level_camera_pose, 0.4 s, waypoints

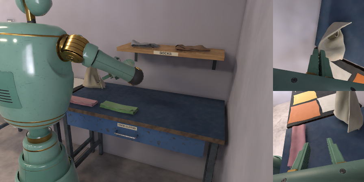R -205 440 1380, -78 49 38, 44 0 90, 39. L -348 368 1579, 27 78 56, -35 62 -70, 3. Base. Camera 1390, 1 36 93, 100 -2 0
R449610595422549538544500590039 L413592645527578556465562430003 B500500500

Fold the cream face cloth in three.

L413582645527578556465562430004
